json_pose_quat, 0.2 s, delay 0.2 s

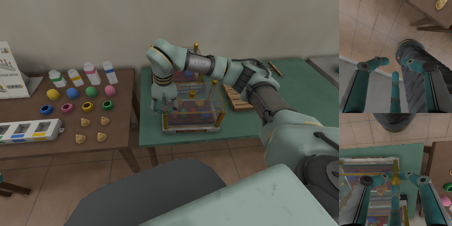R 460 -140 172, 0 0 -100, 75 66 0, 19, tips 0 -17 146, 15 9 146, -17 9 146. L 299 344 272, 0 0 -100, 67 -74 0, 34, tips 0 25 146, 21 -13 147, -22 -13 147. Base. Camera 93 -25 638, 58 -21 -79, -34 -94 0
{"right": {"position": [0.460, -0.140, 0.172], "rotation": [0.001, -0.412, -0.911, 0.002], "gripper": 0.019, "thumb": [0.000, -0.017, 0.146], "index": [0.015, 0.009, 0.146], "middle": [-0.017, 0.009, 0.146]}, "left": {"position": [0.299, 0.344, 0.272], "rotation": [0.001, 0.933, 0.361, 0.000], "gripper": 0.034, "thumb": [0.000, 0.025, 0.146], "index": [0.021, -0.013, 0.147], "middle": [-0.022, -0.013, 0.147]}, "base": [0.000, 0.000, 0.000]}

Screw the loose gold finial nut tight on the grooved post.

{"right": {"rotation": [0.000, -0.419, -0.908, 0.002], "gripper": 0.022, "thumb": [0.000, -0.019, 0.146], "index": [0.016, 0.010, 0.146], "middle": [-0.019, 0.010, 0.146]}, "left": {"position": [0.299, 0.344, 0.273]}}
